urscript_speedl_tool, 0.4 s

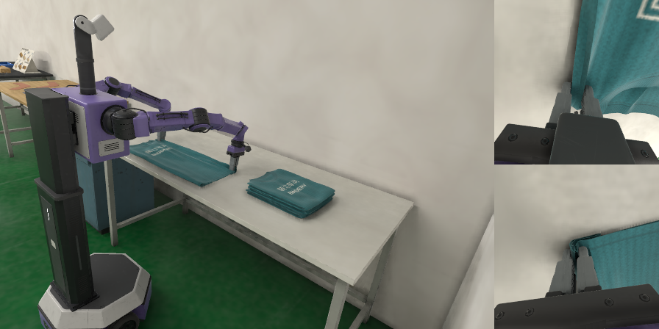R -15 673 1568, -9 99 -11, -61 -14 -78, 10. L -494 675 1945, -9 99 -11, -62 -14 -77, 19. Base. Camera 696, 3 38 92, 100 -9 0

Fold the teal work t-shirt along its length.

speedl(in_tool([0.000, -0.002, -0.006, 0.00, 0.00, 0.00]), a=5) # right
rq_move(164) # right
speedl(in_tool([0.001, -0.004, -0.006, 0.00, 0.00, 0.00]), a=5) # left
rq_move(175) # left
set_base([0.000, 0.000, 0.000])
